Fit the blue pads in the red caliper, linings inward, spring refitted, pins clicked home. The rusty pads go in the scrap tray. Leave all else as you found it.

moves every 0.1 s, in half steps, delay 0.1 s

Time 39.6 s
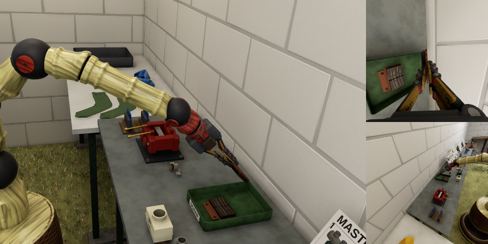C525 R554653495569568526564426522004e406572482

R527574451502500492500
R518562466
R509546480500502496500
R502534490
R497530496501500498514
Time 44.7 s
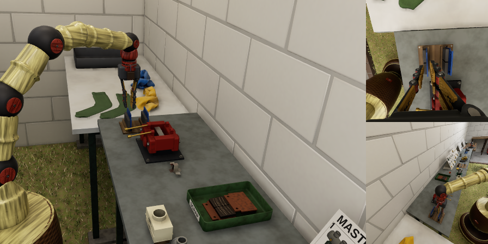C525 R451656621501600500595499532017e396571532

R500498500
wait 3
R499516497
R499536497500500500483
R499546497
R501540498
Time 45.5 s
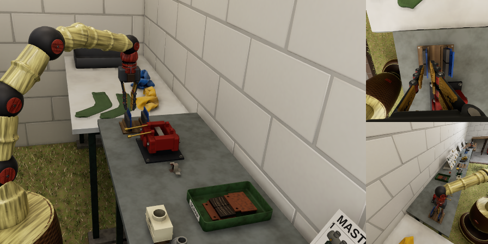C525 R451660621501600500595500532017e396572533

R499522497
R499506497
hold
hold
hold
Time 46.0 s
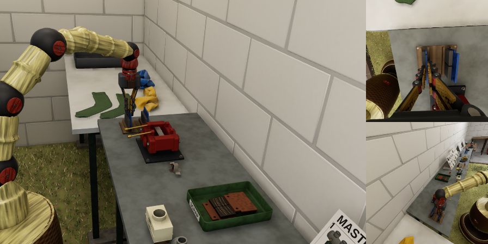C525 R451666621501600500595500532005e397573534

hold
R499494497
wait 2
R500468496
R503440495
R512408488502500501500
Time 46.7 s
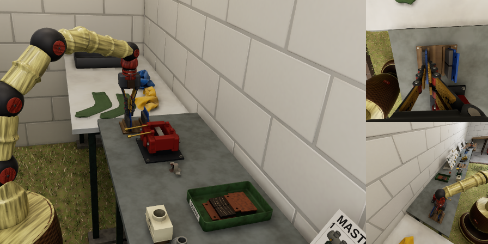C525 R452663621500600500595500532004e396571533

R520394476504500502500
R534390465
R544396454504500502500
R550426450504500502500
R550456450504500502500
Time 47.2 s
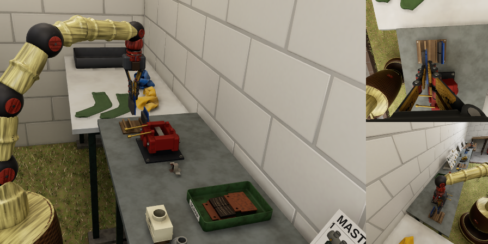C525 R459639613499600503595500532004e397567526

R536480461
R523488473
R523494473501500498500
R535494463503500499500
R557494440504500500500
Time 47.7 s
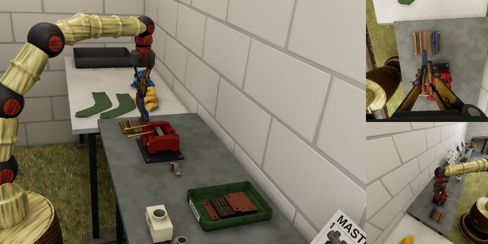C525 R468636605499600504595500532004e400566522

R573494424504500502500
R583496413504500502500
R584496415504500502500
R573502424504500500500
R557508439
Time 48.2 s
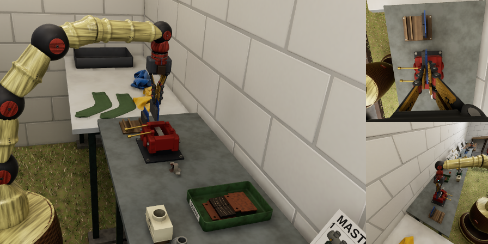C525 R486636587497600508595500532004e405566516

R538520456
R524524472
R510518487500500500500
R503502495
hold
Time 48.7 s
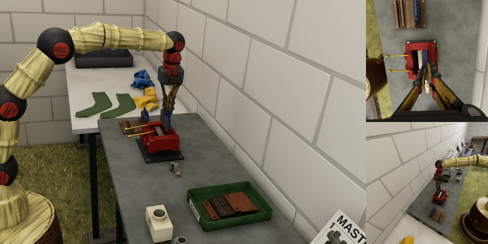C525 R496641577497599509595500532004e410567513

hold
hold
hold
R496494500
hold
hold
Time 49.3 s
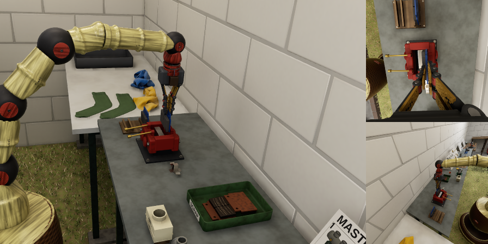C525 R496641577497599510595500532004e410567513

hold
R497502496
R497508496
R499508493
R501502489
R499502493495500497500
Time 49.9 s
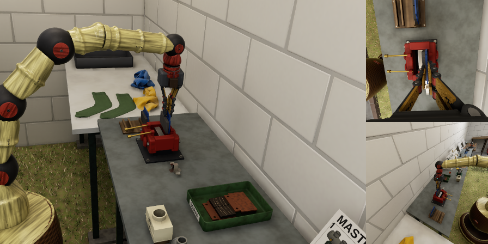C525 R496643577497599510595500532004e410568513

R496504503489500495500
R494508508485500495500
R496508509486500496500
R501504507493500497500
R504500506
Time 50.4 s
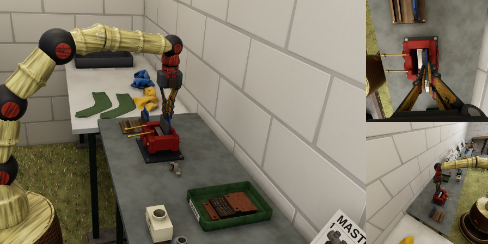C525 R496646578500600500595500532004e411569516

R501500503
R497502501
R496506500
R494508499
hold
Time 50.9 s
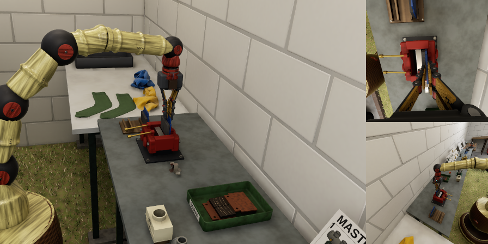C525 R497648578500600500595500532004e411569517

R496496498
hold
hold
R496512498
R496528498
R496538498
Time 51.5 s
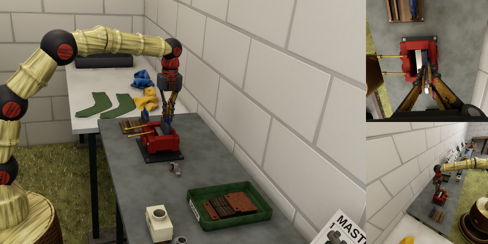C525 R496651578500600500595500532004e411570517

R496530498
R496522498
R496514498500500500510
R496506498500500500509
hold
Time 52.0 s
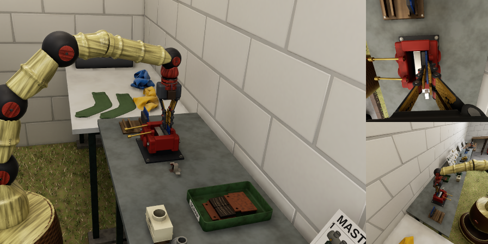C525 R496659578500600500595500532004e412571517

hold
Re507514508
hold
hold
hold
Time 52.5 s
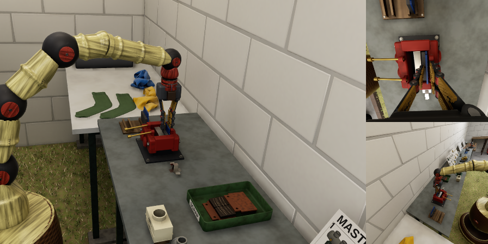C525 R496659578500600500595500532015e412571517

R498468499
R496442505500500500503
R482434529
R465452556
R451472585
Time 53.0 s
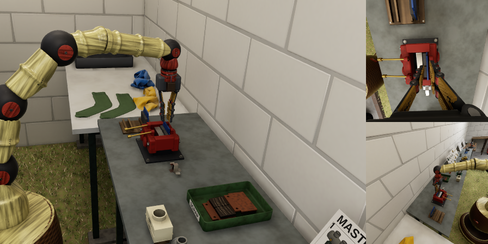C525 R493649584500600500595500532015e410570519

R445488598
R441496603
R441498603
R441498603
R443500599
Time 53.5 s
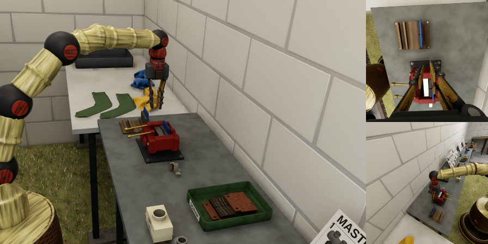C525 R479648610500600499595500532018e409575532

R451514585
R462528568
R472536546
R481534531
R490522513
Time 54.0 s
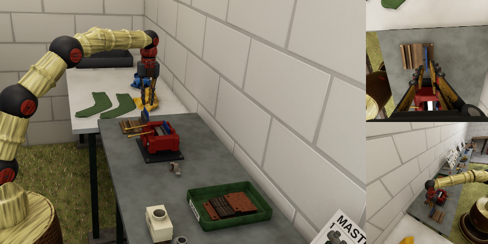C525 R471655627500600499595500532018e408580542

hold
hold
hold
R498498499
hold
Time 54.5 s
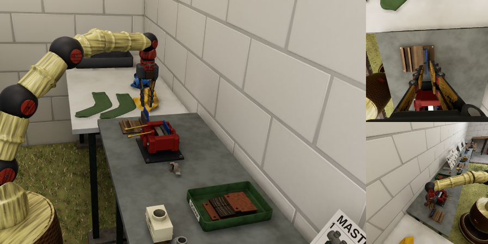C525 R470656627500600500595500532018e408580542

R498498499
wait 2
R499516497
R499536497498500499482
R499546497
R498538499
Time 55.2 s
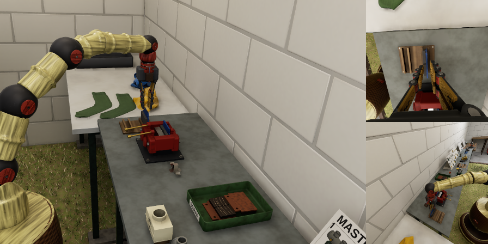C525 R470660627500600499595500532018e408581543

R497522496
hold
hold
hold
hold
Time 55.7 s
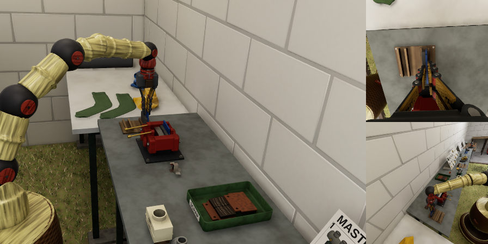C525 R470666627500600499595500532005e409582543

hold
R499492497
hold
hold
hold
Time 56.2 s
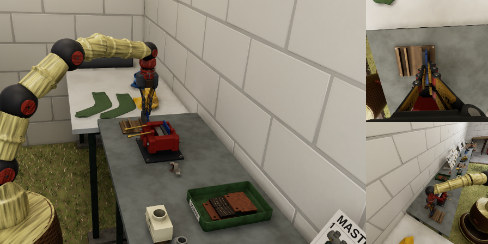C525 R471666627500600499595500532004e408582543

R497468496501496498500
R498442495501488498500
R501424487501468498500
R502428481498448499500
R504430478498436499500
R504432478498434499500
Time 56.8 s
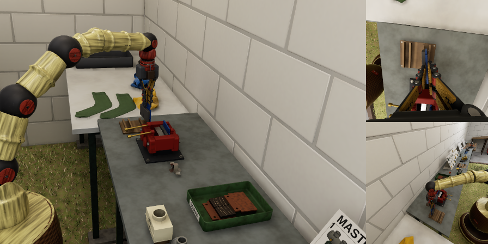C525 R471653625502600499583499556004e407578540

R505436476498434499500
R504444473498434499500
R505452469499434497500
R506458468499434497500
R504466467499434497500
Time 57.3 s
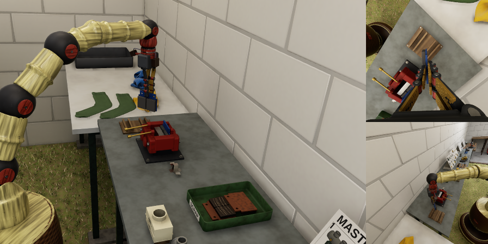C525 R473639618503600499538499593004e405573535

R505474465499434497500
R506484463499436497500
R507486461501436498500
R508492460501434498500
R509492458499434497500
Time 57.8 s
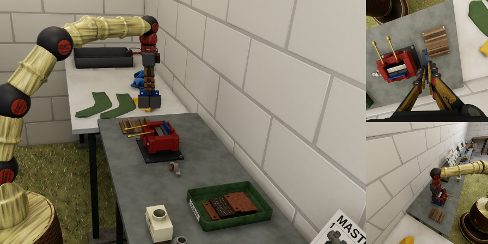C525 R475635609505600502480499598004e403569527

R509494458499434497500
R507494457499434497500
R508492455501434498500
R509494453501434498500
R509492453501434498500
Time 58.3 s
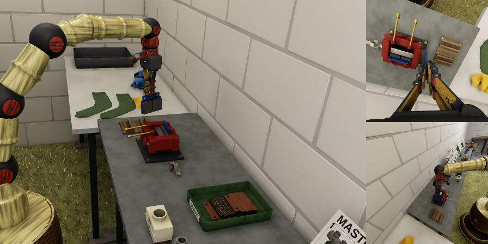C525 R478635599504600505429499571004e400565519

R509494451501436498500
R509492451501436498500
R510494450501434498500
R510494450501434498500
R508496449501434498500
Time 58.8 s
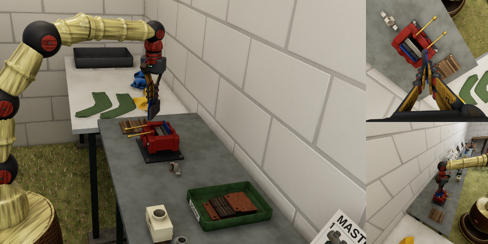C525 R481635586501600508402499520004e399563512

R508500449502436496500
R509508447501440498500
R508518455501454498500
R507524466500472500500
R500516480500486500500
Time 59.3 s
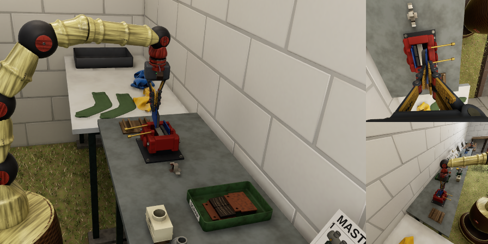C525 R484639574498600510404500471004e399562507

hold
hold
R496494498
hold
hold
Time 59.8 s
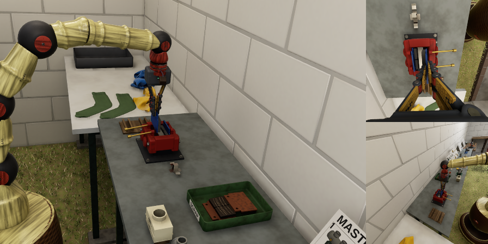C525 R484641573497600509405500468004e399562507

R498496499
hold
hold
Re501510503
R496494498
hold
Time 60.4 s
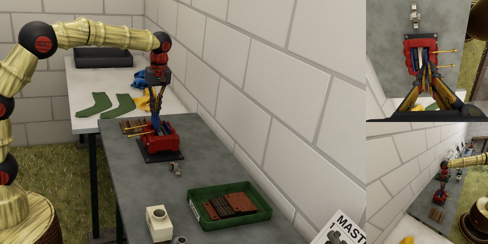C525 R484641573497600509405500468004e399563507

R496498498
R496506498
R498510495
R501506489
R501500489498500499500
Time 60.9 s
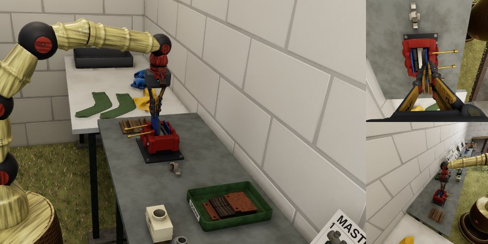C525 R484644572497600509405500468004e399563507

R496500498493500497500
R496506505487500494500
R495510506485500495500
R493506506488500497500
R488502501
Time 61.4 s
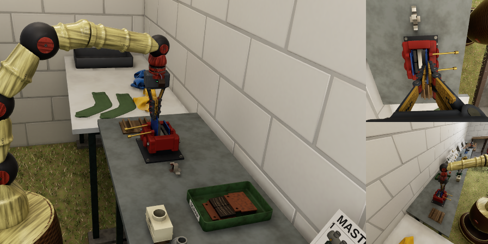C525 R484646573500600501405500468004e400564510

R487500499498500499500
R490500498
R496504500
R497508501
R500508500
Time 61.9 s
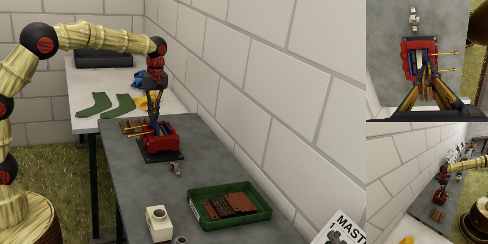C525 R483648573500600500405500468004e400564510

hold
hold
hold
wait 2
R498512499
R498528499
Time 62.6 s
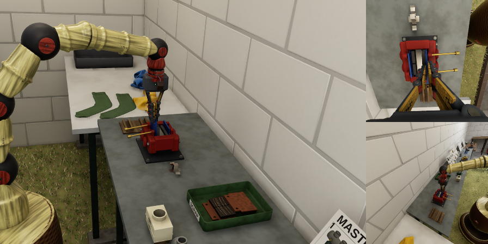C525 R483649573500600500405500468004e400564510

R498536499
R498530499
R496520498
R496516498501500498510
R498506499501500498509
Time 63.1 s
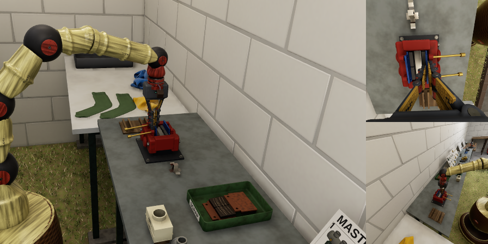C525 R483658574500600500405500468004e401566511

hold
hold
hold
R496498498
hold
